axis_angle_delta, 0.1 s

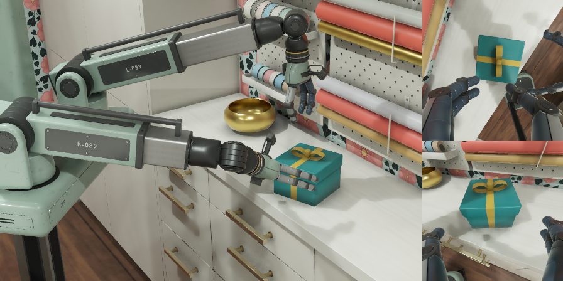R 624 84 103, 34 76 -55, 91 -41 0, 126, tips 0 -89 137, 12 88 138, -12 88 138. L 644 221 218, 4 1 -100, -34 -94 -2, 44, tips 0 31 145, 12 -30 146, -12 -30 146. Camera 889 -1493 943, -25 87 -42, 97 26 -5

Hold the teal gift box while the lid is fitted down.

right position: -0.1 -0.3 0.7; rotation: 0.75 0.22 0.62 0.1; thumb: 0.0 0.0 0.0; index: 0.0 0.0 0.0; middle: 0.0 0.0 0.0
left position: -0.4 0.4 0.8; rotation: 0.27 0.96 -0.06 0.2; gripper: 4.5; thumb: 0.0 0.0 0.0; index: 0.0 0.0 0.0; middle: 0.0 0.0 0.0
